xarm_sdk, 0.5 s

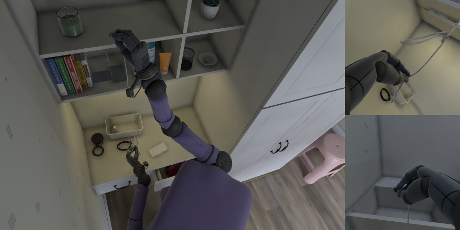R 472 -167 1224, 92 -9 37, -37 4 93, 0, tips 17 36 104, 26 50 106, 7 50 106. L 474 -213 406, 26 -94 -21, -96 -26 0, 0, tips 17 -35 106, 26 -42 107, 7 -42 107. Camera 118 291 1688, 18 -53 -83, -89 -44 9
right.set_servo_cartesian([471.8, -166.9, 1224.0, 68.4, 0.0, 84.2])
right.set_gripper_position(0)
right.move_thumb(17.5, 35.7, 103.7)
right.move_index(26.3, 49.7, 105.6)
right.move_middle(7.2, 49.7, 105.6)
left.set_servo_cartesian([473.6, -212.5, 406.5, 179.4, -78.1, -74.1])
left.set_gripper_position(0)
left.move_thumb(16.6, -35.4, 106.5)
left.move_index(26.3, -42.2, 107.2)
left.move_middle(7.2, -42.2, 107.2)

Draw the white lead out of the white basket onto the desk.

right.set_servo_cartesian([471.8, -166.8, 1223.9, 68.4, 0.0, 84.2])
right.move_thumb(19.3, 53.1, 95.5)
right.move_index(26.3, 37.4, 98.8)
right.move_middle(7.2, 44.4, 102.9)
left.set_servo_cartesian([472.6, -209.7, 393.7, 179.3, -77.1, -73.9])
left.move_thumb(18.7, -53.2, 99.7)
left.move_index(26.3, -31.2, 101.0)
left.move_middle(7.2, -35.3, 104.0)
